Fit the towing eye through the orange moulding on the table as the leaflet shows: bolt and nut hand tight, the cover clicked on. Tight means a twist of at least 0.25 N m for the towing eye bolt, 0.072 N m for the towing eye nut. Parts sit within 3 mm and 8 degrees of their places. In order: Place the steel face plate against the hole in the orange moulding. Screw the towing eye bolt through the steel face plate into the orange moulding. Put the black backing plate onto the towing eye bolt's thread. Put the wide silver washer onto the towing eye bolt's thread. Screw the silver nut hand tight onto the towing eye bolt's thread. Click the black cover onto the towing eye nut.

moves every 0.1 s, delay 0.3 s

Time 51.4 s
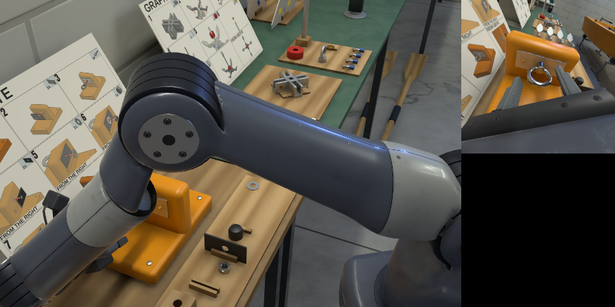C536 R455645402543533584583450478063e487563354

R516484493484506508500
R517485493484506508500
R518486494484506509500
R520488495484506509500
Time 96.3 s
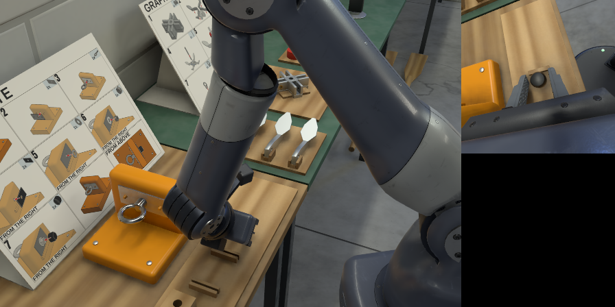C536 R503665413526577558591501458029e507537373

hold
R500490500
R501481502499500501500
R502478508492500503500
R503481515486500506500
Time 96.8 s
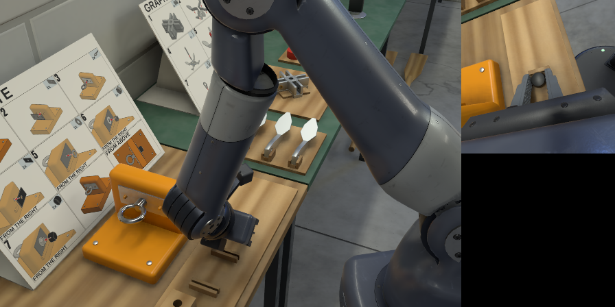C536 R503663413527577558591500458027e508536373

R501482520483500508500
R497484521483500508500
R493486522483500507500
R489488522483500507500
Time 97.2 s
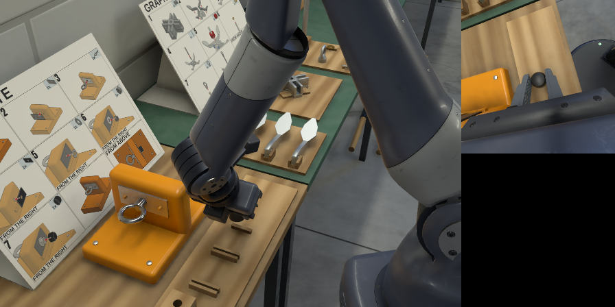C536 R503654418520588544591500458027e523525378

R485491522483500508500
R482493521482500508500
R479495519482499508500
R476496517482499509500
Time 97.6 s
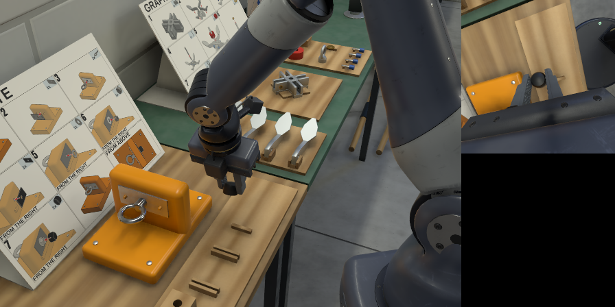C536 R499649428509598519590500457027e533523386

R474497513483500509500
R471499509483500508500
R469501503483500508500
R469502497483500508500
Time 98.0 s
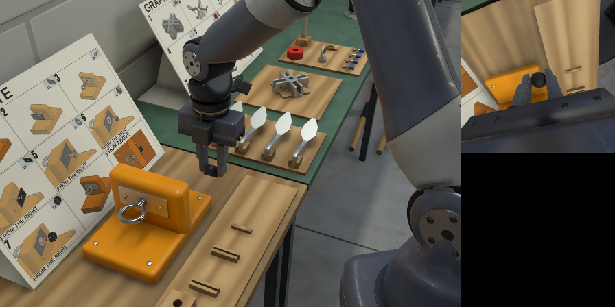C536 R489647436497600493590500457027e532528397

R473502491483500509500
R477501487483500509500
R483500486484500508500
R488499488486500507500
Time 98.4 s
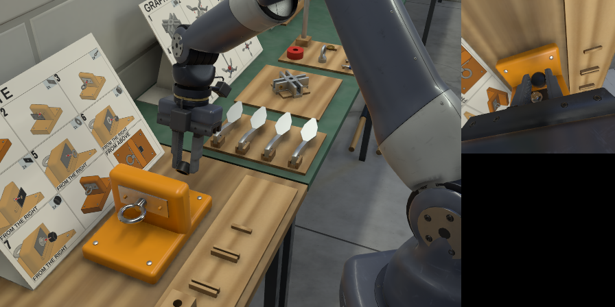C536 R475648435485593467591500458027e527538406

R494499493491500504500
hold
hold
R501500499500500500500
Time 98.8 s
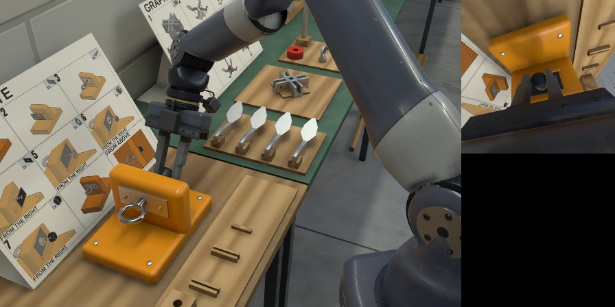C536 R470648431477583450591500458027e525543411

hold
R500500497
R498499494499500500500
R497500493498500501500
R499503496
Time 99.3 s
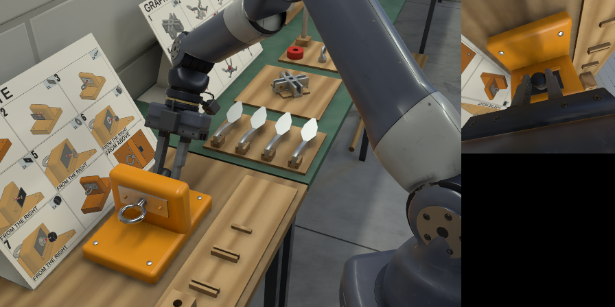C536 R470649430477583449591500458027e525543411

R500504498496500502500
R500503499490500504500
R500503498485500506500
R500502497484500507500
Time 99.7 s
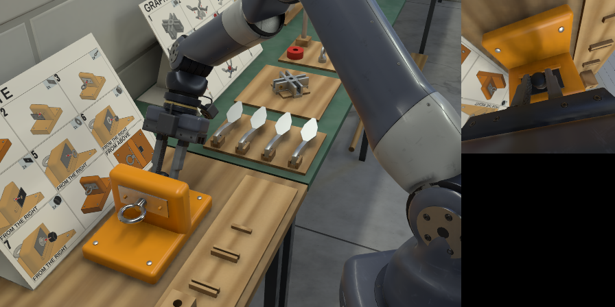C536 R469649429475580446591500458027e524545412

R499501497488500506500
R499500497
hold
R500499498
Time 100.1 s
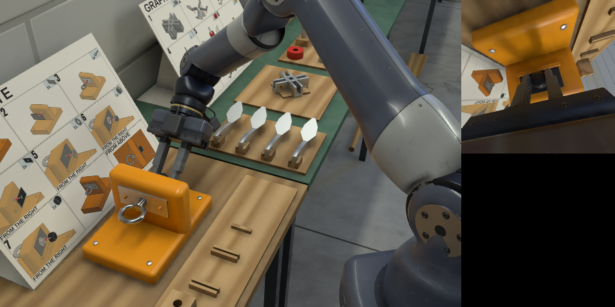C536 R468650428468564430591499458027e524553420

hold
hold
R499500497
R498500494
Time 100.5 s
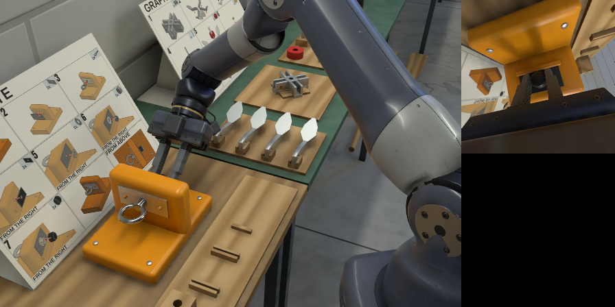C536 R468650427468563430591499458027e524553419

R498500494
R498500493
hold
hold
R500500498
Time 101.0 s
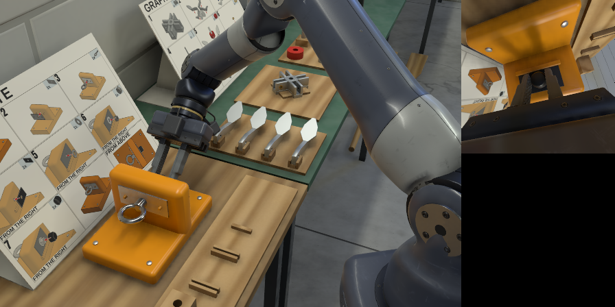C536 R468650427468564430591500458027e523552419

R501500501
R502500501
hold
hold
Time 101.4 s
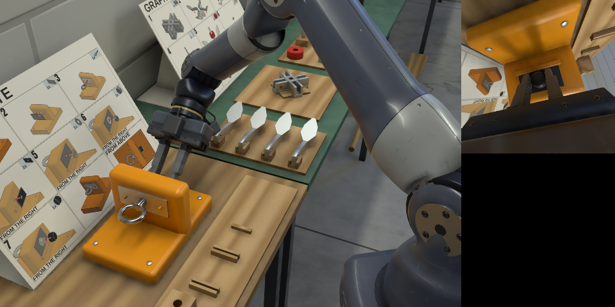C536 R468650427467564430591500457027e524553419

R501500500500500500514
R501500500500500500513
R501500500500499500500
hold
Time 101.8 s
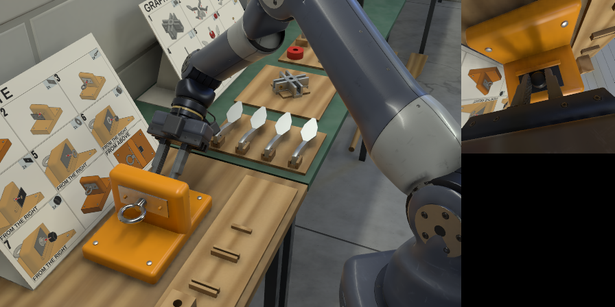C536 R468650427467563430590500457029e524553419

hold
hold
hold
hold
hold
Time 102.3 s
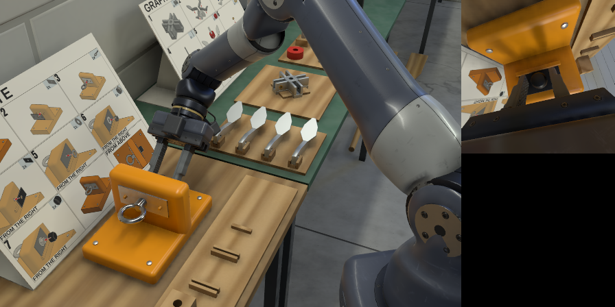C536 R468650427468563429591499458040e524553419

hold
R507488511
R513478522
R516474526
R517474525
R517477522
R516481518
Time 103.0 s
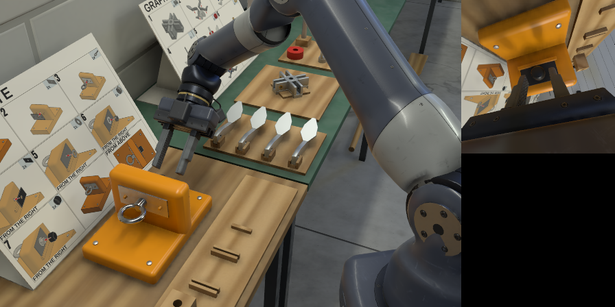C536 R473642435468563430591499458040e528551421

R513484514
R509488509
R505494504
hold
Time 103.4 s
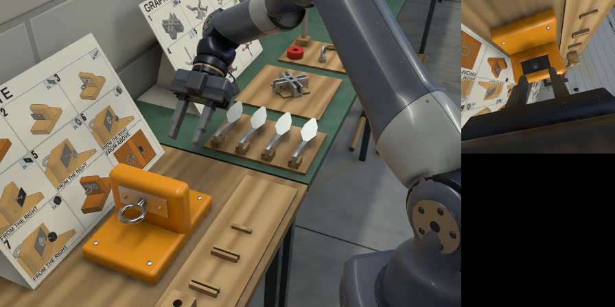C536 R479634443468563430591500458040e533549423

hold
hold
hold
hold
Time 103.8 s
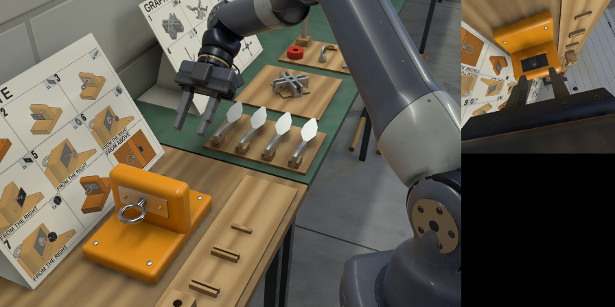C536 R480632445468563430591499458040e534549423

hold
hold
hold
hold
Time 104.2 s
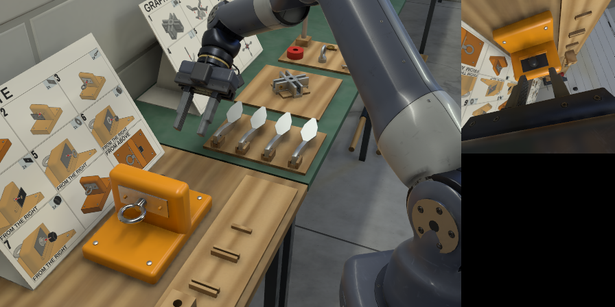C536 R480632445468563429591499458040e534549423

hold
hold
hold
hold
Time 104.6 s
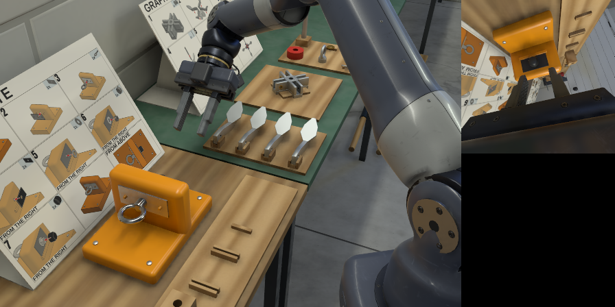C536 R480632445468563429591499458040e534549423

done
